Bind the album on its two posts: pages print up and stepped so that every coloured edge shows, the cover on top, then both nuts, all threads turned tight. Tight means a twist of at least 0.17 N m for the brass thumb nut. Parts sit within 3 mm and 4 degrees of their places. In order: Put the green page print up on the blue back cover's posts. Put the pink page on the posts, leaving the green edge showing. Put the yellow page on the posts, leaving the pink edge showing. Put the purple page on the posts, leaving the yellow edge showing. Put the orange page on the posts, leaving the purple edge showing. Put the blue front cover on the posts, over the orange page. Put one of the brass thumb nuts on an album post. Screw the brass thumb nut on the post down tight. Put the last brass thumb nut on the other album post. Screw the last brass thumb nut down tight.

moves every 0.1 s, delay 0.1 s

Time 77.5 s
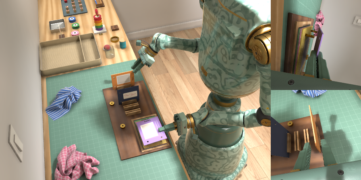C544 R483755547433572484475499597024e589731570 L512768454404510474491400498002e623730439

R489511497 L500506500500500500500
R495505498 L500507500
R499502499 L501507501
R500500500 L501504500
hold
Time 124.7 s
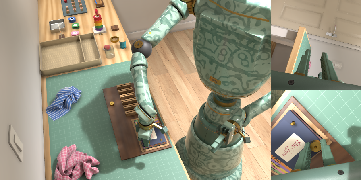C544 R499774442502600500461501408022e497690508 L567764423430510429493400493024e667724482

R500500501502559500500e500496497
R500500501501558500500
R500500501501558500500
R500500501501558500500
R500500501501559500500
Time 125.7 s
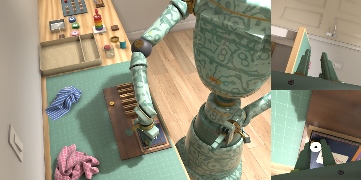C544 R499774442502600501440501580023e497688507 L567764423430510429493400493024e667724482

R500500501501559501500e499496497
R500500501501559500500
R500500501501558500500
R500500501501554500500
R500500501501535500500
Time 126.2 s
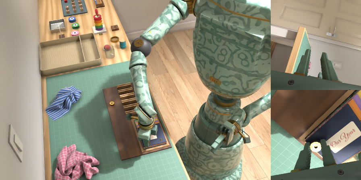C544 R499774442502600500539499592023e496687506 L567764423430510429493400493024e667724482

R500500501501515500500
hold
R500500501501500500500
R500500501501499500511
hold
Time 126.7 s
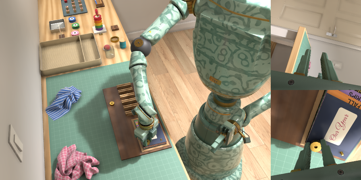C544 R499774442502600500566499575023e496687506 L567764423430510429493400493024e667724482

hold
hold
R501499499500496500500
R501499499500477500500
R500500500500456500500e501500499
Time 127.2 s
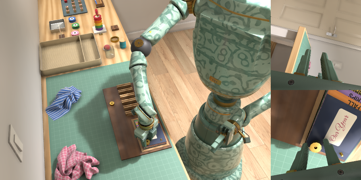C544 R499774442502600501564498577033e496687506 L567764423430510429493400493024e667724482

R500500500499444499500
R500499500499442499500
R500500501499442500500
R500500501499441500500
R501500500500441499500e501500500
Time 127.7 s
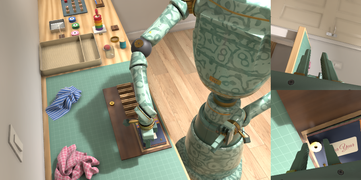C544 R499774442502600501478500597034e496688507 L567764423430510429493400493024e667724482

R500500500500442499500
R500499500499442500500
R501500500499442500500
R500499500499441500500
R500500500500441500500
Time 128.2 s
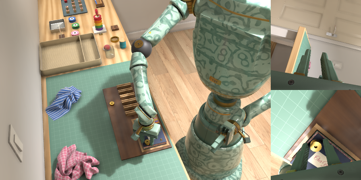C544 R499774442502600501404502529034e497689507 L567764423430510429493400493024e667724482

R500500500500442499500e501499500
R501500500499442499500
R500499500499442499500
R500500501499441500500
R500500500499441500500
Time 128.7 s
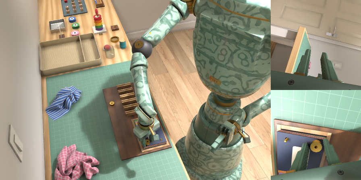C544 R499774442502600501427503432034e497690507 L567764423430510429493400493024e667724482

R500500500499442500500
R500499500499442500500e500498499
R500499500499441500500
R500499500499441500500
R500500500500442499500
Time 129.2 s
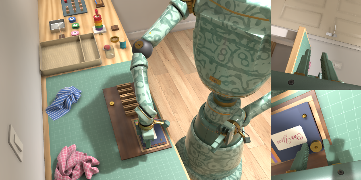C544 R499774442502600501523500403034e497690507 L567764423430509429493400493024e667724482

R500500500500442499500
R501500500499442499500
R501499500499441500500
R500499501499445500500e498499501
R500500500499462500500
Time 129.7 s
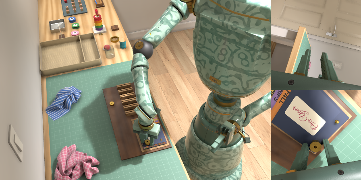C544 R499774442502600501596498471034e498692508 L567764423430510429493400493024e667724482

R500500500500481500500
R500500500500493500500
hold
hold
R500499500500501500482
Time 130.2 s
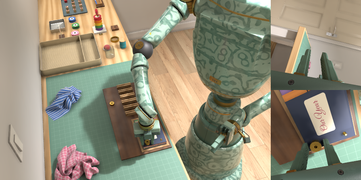C544 R499774442502600501600498508033e498691508 L567764423430510429493400493024e667724482

hold
hold
hold
R501500500500503500500
R501500500500523500500
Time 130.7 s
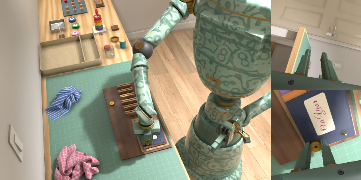C544 R499774442502600501600498507022e498691508 L567764423430510429493400493024e667724482

R501500501500545500500
R500500501501556500500
R500500501501558500500e499497499
R500500501501558501500
R500500501501558501500
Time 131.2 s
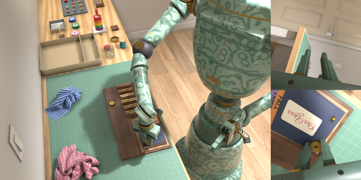C544 R499774442502600501579499439022e498691508 L567764423430510429493400493024e667724482

R500500501501558501500
R500500501501559500500
R500500501501559500500e499497497
R500500500502559500500
R500500500502558500500
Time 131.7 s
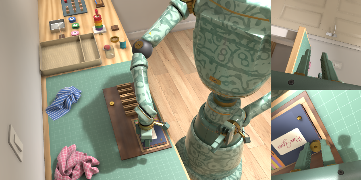C544 R499774442502600500487500401022e497690508 L567764423430509429493400493024e667724482

R500500500501558500500
R500500501501559500500
R500500501501559500500
R500500501501558500500e499497497
R500500500502558500500
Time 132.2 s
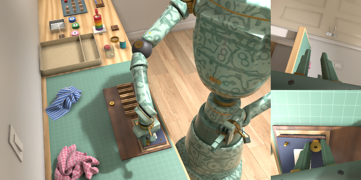C544 R499774442502600500407502462022e497690508 L567764423430510429493400493024e667724482

R500500500502559500500
R500500500501559500500
R500500500501558501500
R500500501501558501500e499496498
R500500501501559501500
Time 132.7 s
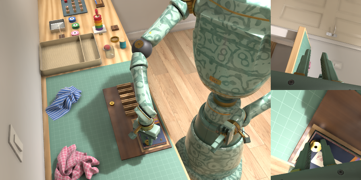C544 R499774442502600501421501561023e497689507 L567764423430510429493400493024e667724482

R500500501501559501500
R500500501501558501500
R500500501501558500500
R500500501501559500500e499496497
R500500501501555500500
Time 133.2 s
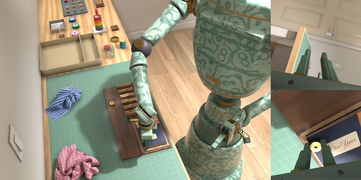C544 R499774442502600500513499599022e496688507 L567764423430510429493400493024e667724482

R500500501501535500500
R500500501501514500500
hold
hold
R500500501501500500511
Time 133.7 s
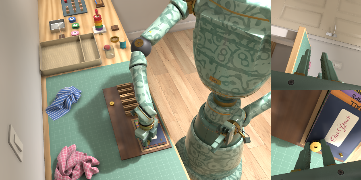C544 R499774441502600500561499579022e496687506 L567764423430510429493400493024e667724482

hold
hold
hold
R501499500500496500500
R500499500500476500500
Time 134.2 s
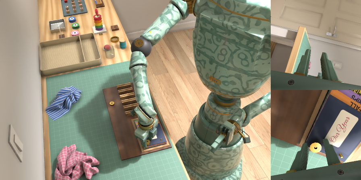C544 R499775442502600501561498579033e496687506 L567764423430510429493400493024e667724482

R500500500499455500500
R500500499499444499500
R500500500499442499500
R501500500500442500500
R501500501499442500500e500500500
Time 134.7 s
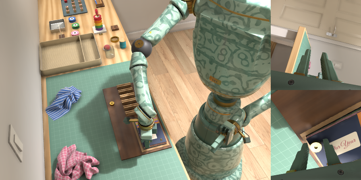C544 R499775442502600501492499600033e497688506 L567764423430510429493400493024e667724482

R500499500499441500500
R499499500499441500500
R500500500500442500500
R500499500500442499500
R501500500500441499500
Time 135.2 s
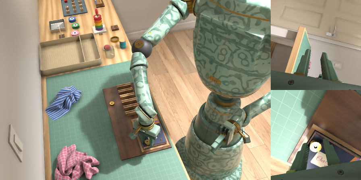C544 R499775442502600501410501543033e497689507 L567764423430509429493400493024e667724482

R501500500499441499500e499500500
R501500500499442500500
R500499500499442500500
R500499500499442500500
R500500500499442499500
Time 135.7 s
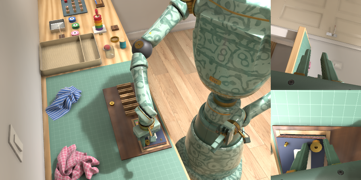C544 R499775442502600501417502444033e497690507 L567764423430510429493400493024e667724482

R500500501499441500500
R500500500499441500500e500499500
R500499500499442500500
R500499500500442500500
R500500500500442500500
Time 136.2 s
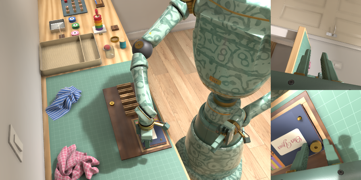C544 R499775442502600501507501400033e497690507 L567764423430510429493400493024e667724482

R500500500499444499500
R500500500499459499500
R500500501499476500500
R501499500500489500500
hold
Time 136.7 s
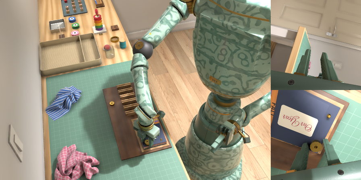C544 R499775442502600501577499436033e498692508 L567764423430510429493400493024e667724482

hold
R500500500500500500479
hold
hold
hold
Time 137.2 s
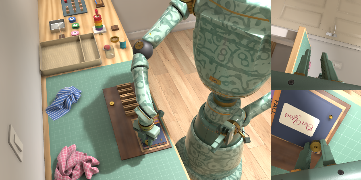C544 R499774442502600501579499439022e498692508 L567764423430510429493400493024e667724482

R500500501500504500500
R500500501500523500500
R500500501500543501500e498497499
R500500500501554501500
R500500500501556501500
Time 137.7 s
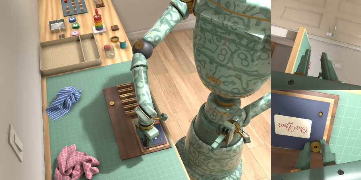C544 R499774442502600501549500413022e498691508 L567764423430510429493400493024e667724482

R500500501501556500500
R500500501501556500500
R500500501502556500500e500497497
R500500501502556500500
R500500500502556500500
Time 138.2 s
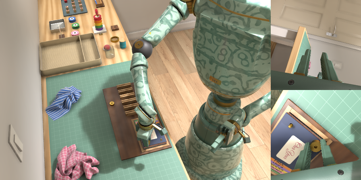C544 R499775442502600500453501412022e497691508 L567764423430509429493400493024e667724482

R500500500501556500500
R500500500501556500500
R500500501501557500500e499497497
R500500501502557500500
R500501501502556500500
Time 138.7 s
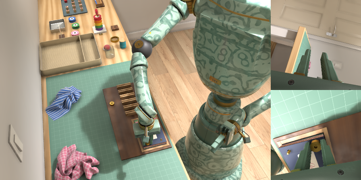C544 R499775442502600500400502493022e497690507 L567764423430510429493400493024e667724482

R500501501501556500500
R500501501501556501500
R500501501501556501500
R500501501501553500500e500497498
R500501500501535500500
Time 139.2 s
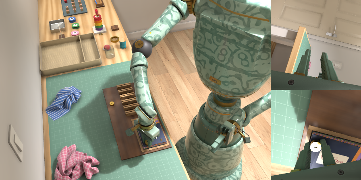C544 R499775442502600501439500579022e497689507 L567764423430510429493400493024e667724482

R500501500500515500500
R500500500500504500500
hold
hold
R501500501500500500513
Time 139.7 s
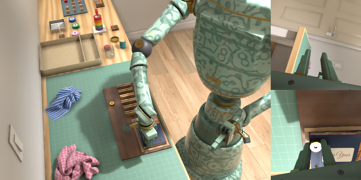C544 R499775442502600501457500590023e497688506 L567764423430509429493400493024e667724482

hold
hold
hold
R500498500
R500491500
R500484500500497500500
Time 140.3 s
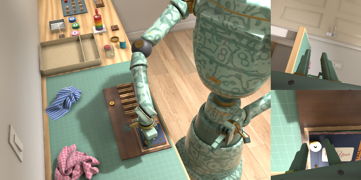C544 R499774442502600501457500590036e497688507 L567764423430510429493400493024e667724482

R500487500500477500500
R500494500500456500500
R501498500499444499500
R500498500499442499500
R500498501499441500500
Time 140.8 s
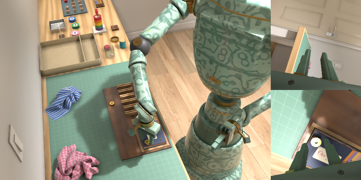C544 R499770442502600501413502549036e495687508 L567764423430510429493400493024e667724482

R499498501499445500504e498499501
R495499508500465500500
R490499516500486500500
R482499528500495500500
R476499537500495500500
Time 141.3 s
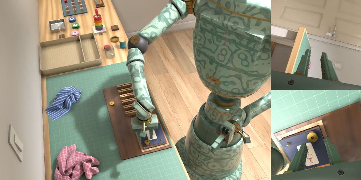C544 R496769446502600501401502487040e493687511 L567764423430510429493400493024e667724482

R474499540500490500500
R475500538500485499500
R476501537500482499500
R476502536500482500500
R476502536500482500500
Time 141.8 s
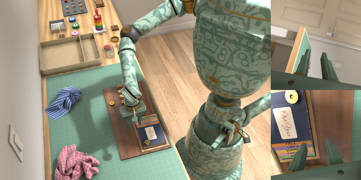C544 R483769466502600501407502464040e484685530 L567764423430510429493400493024e667724482

R476501536500482500500
R477501536500481500500
R477501536500481500500
R477502536500482500500
R476502536500482500500
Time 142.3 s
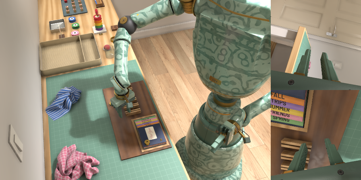C544 R471770485502600501424502435040e481683547 L567764423430509429493400493024e667724482

R476501536500482500500
R476501536500481500500e499492523
R476501536500481500500
R477501534500482500500
R482501527500486500500
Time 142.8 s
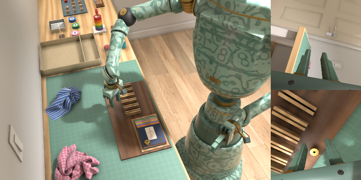C544 R459771504502600501449502414040e480680560 L567764423430510429493400493024e667724482

R487501518500491500500
R494500509500495500500
hold
hold
hold
hold
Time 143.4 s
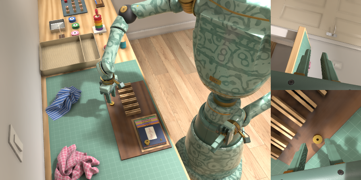C544 R454771510502600501460501408040e481679565 L567764423430510429493400493024e667724482

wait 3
R500501499500498500500
R500502498500495500500
R500504498500491500500
R499506498500488500500
R500510498500488500500
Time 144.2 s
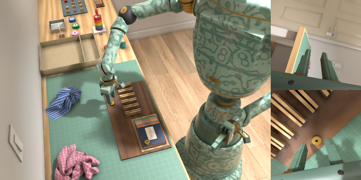C544 R454772510502600501468502405040e481680564 L567764423430510429493400493024e667724482

R500514498500490500500
R500515499500494500500
R500514500
R500509500
hold
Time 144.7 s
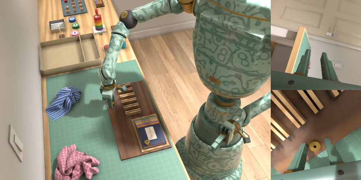C544 R454779509502600501480502402040e482684561 L567764423430510429493400493024e667724482

hold
R501499500500500500475
hold
hold
hold
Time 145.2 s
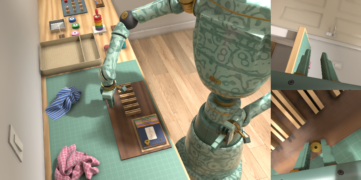C544 R454780509502600501480502402024e482684561 L567764423430510429493400493024e667724482

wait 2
R500498500
R500490500
R501481499
R509475492500496500500
R518474483500490500500
R526482476500485500500
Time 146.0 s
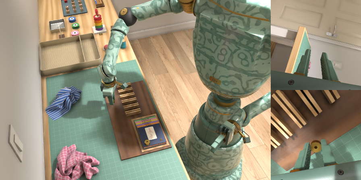C544 R456772507501600501484501401024e481681563 L567764423430509429493400493024e667724482

R532493471500483499500e498501486
R535499469500481499500e498504480
R534500468499481500500e499505478
R534500469499481500500
R534500469499481499500
